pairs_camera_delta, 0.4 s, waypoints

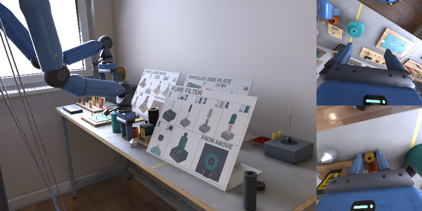R -148 147 1318, 6 97 22, -56 -15 81, 40. L -256 -100 1454, 5 97 23, -76 -11 65, 94. Base. Camera 1208, -5 -97 -23

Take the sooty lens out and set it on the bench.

R: position x=+4 y=-33 z=-12 rotation rx=+0.1 ry=-0.2 rz=+0.0 | L: position x=+0 y=+0 z=+0 | base forward=+0 left=+0 turn_left=+0.0
